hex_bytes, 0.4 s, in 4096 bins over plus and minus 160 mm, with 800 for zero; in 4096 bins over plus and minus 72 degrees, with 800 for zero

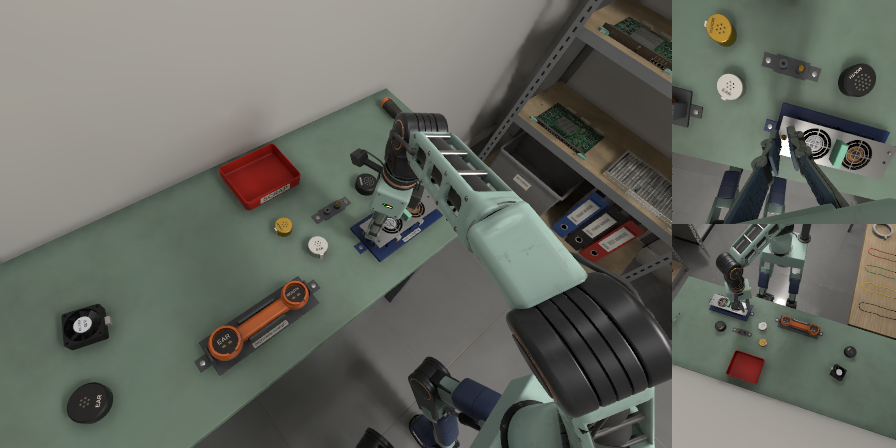R 187 665 409, 0 100 1, 34 -1 94, 14. Base. Camera 722, 13 84 52, 99 -15 0

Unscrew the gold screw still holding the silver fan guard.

7EB81C80A801800DA9E64800800800
